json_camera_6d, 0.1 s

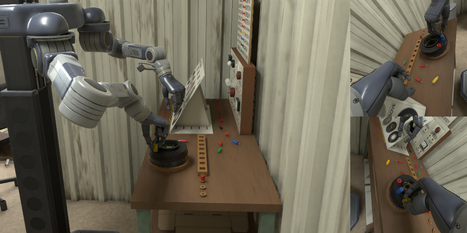R -70 97 1213, 5 95 32, 73 -25 64, 6, tips 15 35 124, 23 54 125, 5 57 125, -10 43 56, -22 42 51. L -13 -33 1441, 1 94 33, -66 -24 71, 10, tips 15 -29 125, 15 -65 126, 6 -43 74, -10 -40 66, -21 -39 60. Base. Camera 583, -1 -94 -33
{"right": {"position": [-0.070, 0.097, 1.213], "rotation": [-0.686, -0.196, 0.700, 0.725, -0.254, 0.640], "gripper": 0.006, "thumb": [0.015, 0.035, 0.124], "index": [0.023, 0.054, 0.125], "middle": [0.005, 0.057, 0.125], "ring": [-0.010, 0.043, 0.056], "little": [-0.022, 0.042, 0.051]}, "left": {"position": [-0.013, -0.033, 1.441], "rotation": [-0.747, 0.229, -0.624, -0.664, -0.238, 0.709], "gripper": 0.010, "thumb": [0.015, -0.029, 0.125], "index": [0.015, -0.065, 0.126], "middle": [0.006, -0.043, 0.074], "ring": [-0.010, -0.040, 0.066], "little": [-0.021, -0.039, 0.060]}, "base": [0.000, 0.000, 0.000]}

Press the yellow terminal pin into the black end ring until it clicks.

{"right": {"position": [-0.069, 0.100, 1.213], "rotation": [-0.685, -0.196, 0.702, 0.727, -0.250, 0.640], "gripper": 0.011, "thumb": [0.015, 0.032, 0.124], "index": [0.023, 0.058, 0.125], "middle": [0.005, 0.061, 0.125], "ring": [-0.010, 0.043, 0.056], "little": [-0.021, 0.041, 0.051]}, "left": {"position": [-0.013, -0.032, 1.440], "rotation": [-0.747, 0.229, -0.624, -0.664, -0.238, 0.709], "gripper": 0.011, "thumb": [0.015, -0.029, 0.125], "index": [0.016, -0.065, 0.126], "middle": [0.007, -0.043, 0.074], "ring": [-0.010, -0.040, 0.065], "little": [-0.021, -0.039, 0.060]}, "base": [0.000, 0.000, 0.000]}
